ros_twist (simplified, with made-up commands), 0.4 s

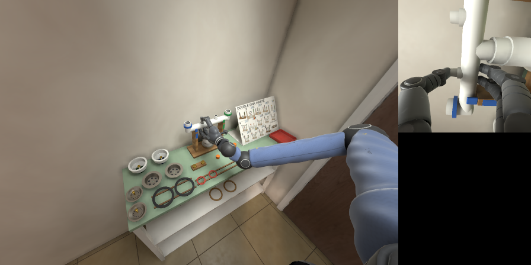R 833 -132 229, 94 34 -3, -3 -1 -100, 55, tips 0 -40 176, 15 38 178, -15 38 178. Base. Head -8 38. Camera 142 -19 715, 78 -10 -62, -13 -99 0

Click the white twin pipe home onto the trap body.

twist: {linear: {x: -0.001, y: 0.002, z: 0.002}, angular: {x: 0.00, y: 0.00, z: 0.00}}
gripper: {position: 0.041}
thumb: {thumb_x: 0.000, thumb_y: 0.000, thumb_z: 0.000}
index: {index_x: 0.000, index_y: 0.000, index_z: 0.000}
middle: {middle_x: 0.000, middle_y: 0.000, middle_z: 0.000}
cmd_vel: {linear: {x: 0.000, y: 0.000}, angular: {z: 0.000}}
head: {pan: 0.00, tilt: 0.00}
